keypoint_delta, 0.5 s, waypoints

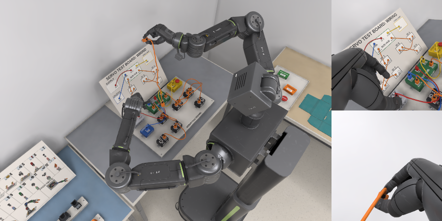R -87 643 770, -84 52 17, -43 -82 38, 2, tips 14 28 105, 13 48 106, 6 37 53, -9 36 47, -18 35 42. L -126 972 681, 29 94 19, 42 5 -91, 22, tips 13 -15 104, 13 -64 106, 5 -36 62, -9 -34 55, -18 -33 50. Base. Camera 2067, -1 84 55, 100 2 0

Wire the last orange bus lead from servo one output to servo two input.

R501501500497496502501503499t500515495i503487494m500499502r500500500l500500500 L500515502517491519510495505t500500500i500500500m500500500r500500500l500500500 B500501500
